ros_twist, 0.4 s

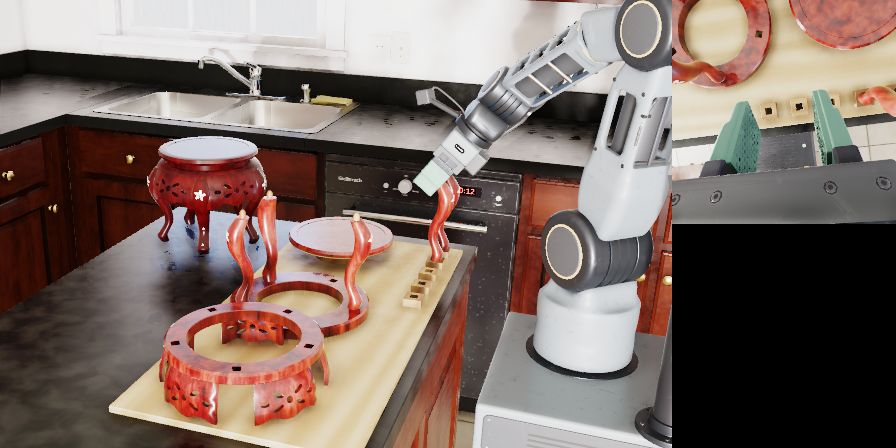R 337 -171 1132, 61 1 -79, 2 -100 0, 46. Base. Camera 56 1137 1519, 30 -89 -33, -94 -33 2

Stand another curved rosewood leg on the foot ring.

twist: {linear: {x: -0.065, y: -0.208, z: 0.001}, angular: {x: 0.01, y: -0.02, z: -0.36}}
gripper: {position: 0.046}
cmd_vel: {linear: {x: 0.000, y: 0.000}, angular: {z: 0.000}}
